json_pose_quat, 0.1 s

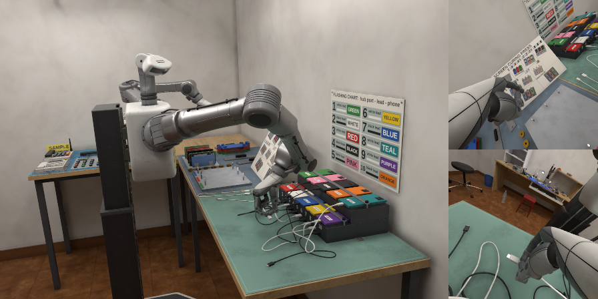R 417 -341 77, 6 -14 -99, -99 10 -7, 0, tips 19 45 123, 19 59 124, 7 48 69, -11 47 60. L 379 407 283, 0 0 -100, -97 23 0, 0, tips 27 -86 102, 31 -119 131, 6 -43 70, -10 -41 63. Base. Camera -4 -1508 633, 22 95 -24, 97 -24 -5
{"right": {"position": [0.417, -0.341, 0.077], "rotation": [0.026, 0.667, -0.741, 0.072], "gripper": 0.000, "thumb": [0.019, 0.045, 0.123], "index": [0.019, 0.059, 0.124], "middle": [0.007, 0.048, 0.069], "ring": [-0.011, 0.047, 0.060]}, "left": {"position": [0.379, 0.407, 0.283], "rotation": [0.001, -0.620, 0.785, 0.000], "gripper": 0.000, "thumb": [0.027, -0.086, 0.102], "index": [0.031, -0.119, 0.131], "middle": [0.006, -0.043, 0.070], "ring": [-0.010, -0.041, 0.063]}, "base": [0.000, 0.000, 0.000]}

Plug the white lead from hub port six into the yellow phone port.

{"right": {"position": [0.432, -0.357, 0.081], "rotation": [0.024, 0.732, -0.676, 0.076], "thumb": [0.020, 0.054, 0.119], "index": [0.021, 0.051, 0.120]}, "left": {"position": [0.378, 0.407, 0.283], "thumb": [0.027, -0.085, 0.103], "middle": [0.006, -0.043, 0.069]}}
